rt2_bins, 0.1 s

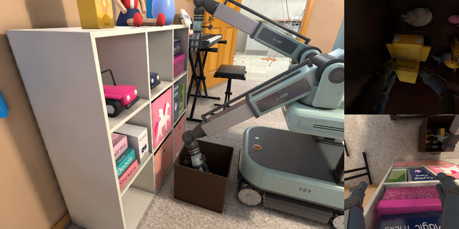R 623 -138 748, 0 0 -100, 0 100 0, 126, tips 0 -75 146, 12 74 147, -12 74 147. L 442 269 140, -48 26 -84, -14 -97 -22, 35, tips 0 38 146, 12 -15 156, -12 -14 156. Camera 340 1044 897, 31 -84 -44, -94 -35 0

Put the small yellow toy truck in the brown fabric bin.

0 128 128 122 128 128 128 0 128 128 128 128 128 128 128 128 128 128 128 122 128 128 128 214 128 128 128 128 128 128 128 128 128
